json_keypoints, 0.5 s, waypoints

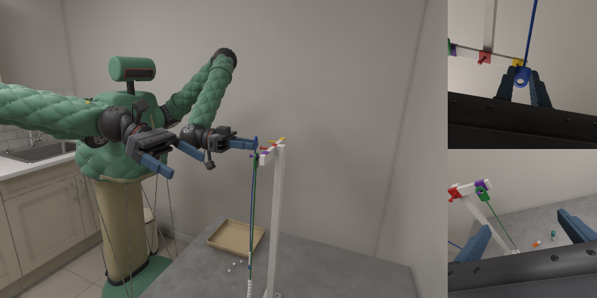R 819 -490 471, 94 8 -34, 9 -100 0, 110. L 860 -234 462, 100 9 0, -9 100 0, 24. Camera 1167 -895 657, -50 82 -28, 85 52 1
{"right": {"points": [706.7, -500.0, 512.5, 813.4, -425.6, 471.6, 824.7, -554.6, 471.4]}, "left": {"points": [740.4, -244.5, 462.0, 857.9, -211.9, 461.8, 861.8, -255.8, 461.9]}}

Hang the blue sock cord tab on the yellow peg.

{"right": {"points": [705.5, -501.8, 511.4, 812.2, -427.3, 470.7, 823.5, -556.3, 470.3]}, "left": {"points": [756.8, -253.9, 457.5, 875.4, -233.3, 457.4, 877.2, -253.3, 457.4]}}
